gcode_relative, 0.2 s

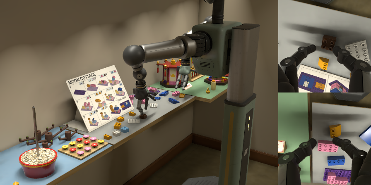R 357 -230 856, 1 -1 -100, -17 98 -1, 31, tips 0 -26 145, 23 101 130, 0 24 146, -23 103 129. L 361 256 835, 2 -21 -98, -12 97 -21, 33, tips 0 25 145, 23 -102 129, 0 -25 147, -23 -102 129. Base. Camera -749 1889 1603, 54 -78 -32, -82 -57 0

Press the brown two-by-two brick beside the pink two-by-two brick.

T2 G91 G1 X0.4 Y2.4 Z-3.6 A-0.3 B0.5 C-1.5 S33.0
